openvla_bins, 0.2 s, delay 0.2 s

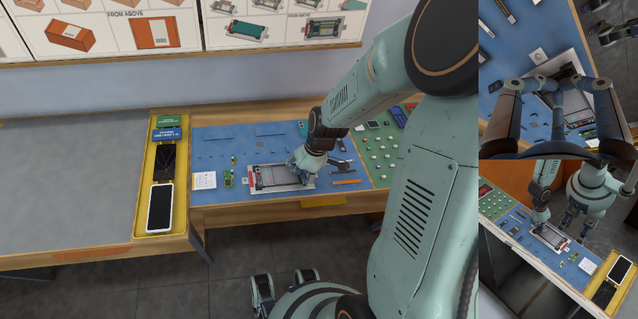R 203 49 725, 0 53 85, -81 50 -31, 4, tips 0 -10 132, 9 5 133, -9 5 133. Base. Camera 1488, 0 -53 -85

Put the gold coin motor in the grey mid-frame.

128 128 128 128 128 128 0 128 128 128 128 128 128 128 128 128 128 128 128
